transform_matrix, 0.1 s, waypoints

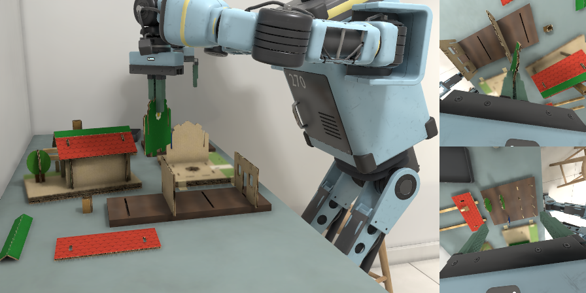R 415 -328 203, -2 0 -100, -100 1 2, 110. L 552 151 204, 1 0 -100, 80 -59 0, 3. Base. Camera 695 1144 361, -27 -93 -24, -96 28 1
right matrix: -0.009 -1.000 -0.018 0.415 -1.000 0.009 -0.002 -0.328 0.002 0.018 -1.000 0.203; gripper: 0.110
left matrix: 0.594 0.804 0.005 0.552 0.804 -0.594 0.002 0.151 0.005 0.003 -1.000 0.204; gripper: 0.003
base: 0.000 0.000 0.000

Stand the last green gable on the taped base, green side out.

right matrix: -0.023 -1.000 -0.019 0.415 -1.000 0.023 0.002 -0.328 -0.002 0.019 -1.000 0.203
left matrix: 0.876 0.483 -0.003 0.498 0.483 -0.876 -0.003 0.103 -0.004 0.001 -1.000 0.196; gripper: 0.001
base: 0.000 -0.001 0.000
